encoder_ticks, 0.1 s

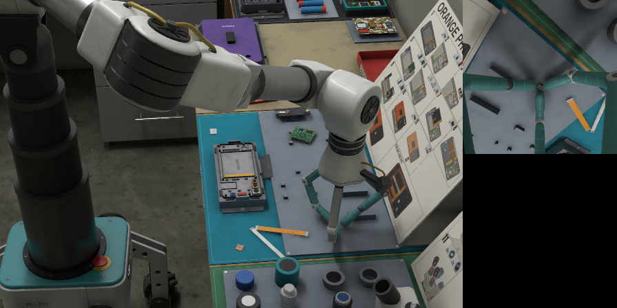R joints 79 52 -109 93 80 -63 -147, 572 -341 -14, -1 0 -100, -98 -19 0, 13, tips 0 -13 168, 11 6 168, -11 6 168. Torso joints 390. Base. Camera 343 -1325 958, 3 78 -62, 100 -5 0
2951,2641,810,3106,2962,1335,380,13,0,-13,168,11,6,168,-11,6,168,390,0,0,2048

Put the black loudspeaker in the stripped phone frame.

2947,2639,810,3101,2960,1339,380,13,0,-13,168,11,6,168,-11,6,168,390,0,0,2048
